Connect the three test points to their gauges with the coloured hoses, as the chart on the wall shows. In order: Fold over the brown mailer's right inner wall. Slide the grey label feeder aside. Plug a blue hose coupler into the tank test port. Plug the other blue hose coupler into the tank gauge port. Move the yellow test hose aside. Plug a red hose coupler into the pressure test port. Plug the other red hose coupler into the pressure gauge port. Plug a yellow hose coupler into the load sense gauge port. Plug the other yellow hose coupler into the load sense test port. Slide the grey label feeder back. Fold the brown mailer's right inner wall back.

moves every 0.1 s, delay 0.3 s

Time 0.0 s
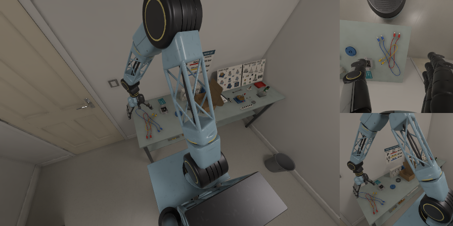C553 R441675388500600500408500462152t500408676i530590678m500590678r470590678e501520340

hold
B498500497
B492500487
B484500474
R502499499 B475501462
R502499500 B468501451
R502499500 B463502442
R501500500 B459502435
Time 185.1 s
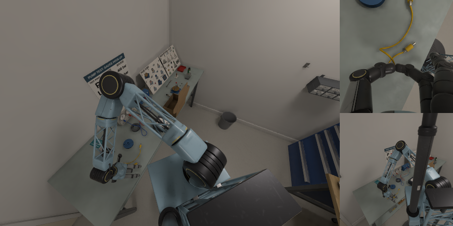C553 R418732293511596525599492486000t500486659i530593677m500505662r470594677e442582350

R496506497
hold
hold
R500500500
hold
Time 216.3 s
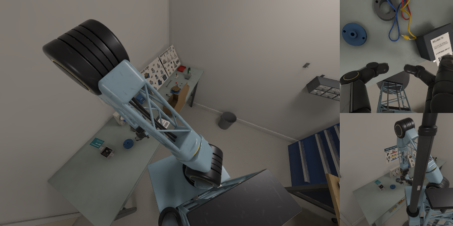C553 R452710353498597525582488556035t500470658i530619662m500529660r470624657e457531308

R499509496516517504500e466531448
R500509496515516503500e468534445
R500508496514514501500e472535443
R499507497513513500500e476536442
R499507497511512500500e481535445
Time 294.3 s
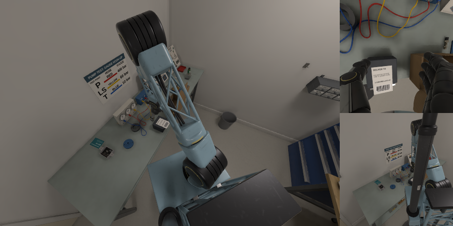C553 R471706407492595531549476584139t500417676i530580678m500580678r470580678e480533345

R511505483487499497500
R509507483487499497500
R508509485489499498500e523509521
R507511489491499499500e515510518
R504511494e508509513
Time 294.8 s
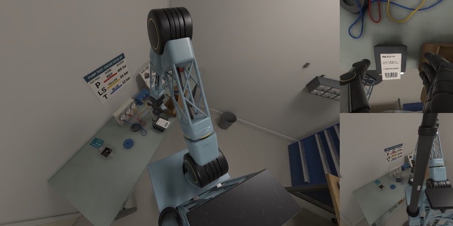C553 R476708397498599511547491588139t500418676i530580678m500580678r470580678e499531355

R501508498e503507508
R501503500499500500500e501503503
Re500501501
hold
hold
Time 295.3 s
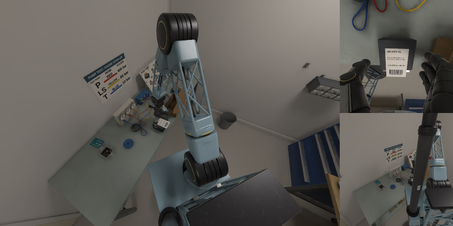C553 R479713393500600501546499589139t500418676i530580678m500580678r470580678e505535363

hold
R500505500
R500511500
R499518501
R499523501
R500527500
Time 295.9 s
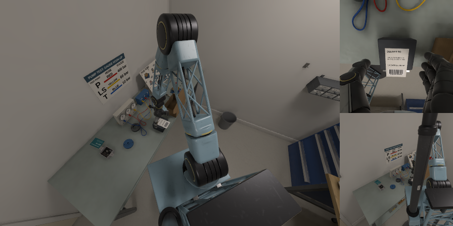C553 R479714393500600500546500589139t500418676i530580678m500580678r470580678e505536363

R500526500
R500522501
R499516501
R500510500
R500506499
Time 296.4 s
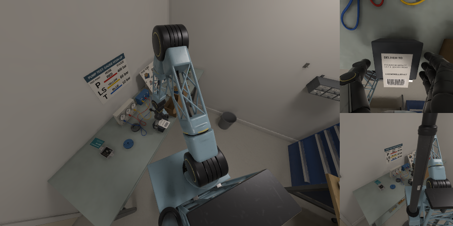C553 R479726394500600500546500589139t500418676i530580678m500580678r470580678e499545370

hold
hold
hold
Rt500504500i500496500m500497500r500497500
Rt500507500i500492500m500493500r500493500
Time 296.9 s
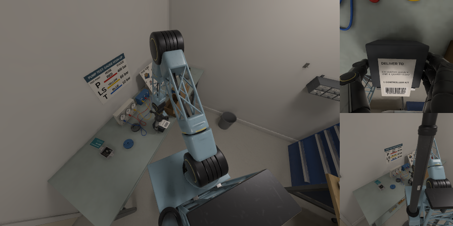C553 R478731394500600500546500589139t500418676i530580678m500580678r470580678e496550372

Rt500510500i500490500m500490500r500490500
Rt500510500i500489500m500489500r500489500
Ri500489500m500489500r500489500
Rt500506500i500499500m500501500r500501500
Rt500499501i500497501m500498501r500497501
Rt500512502i500491501m500491501r500491501
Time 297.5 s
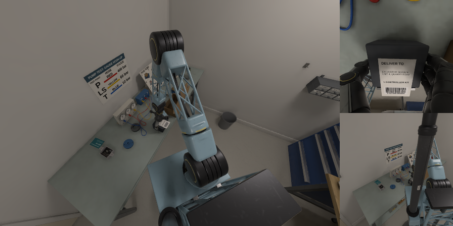C553 R478731394500600500546500589120t500427676i530570678m500570678r470571678e496550372

Rt500525502i500483501m500483501r500483501
Rt500529501i500482501m500482501r500482501
Rt500532499i500479500m500479500r500479500
hold
hold
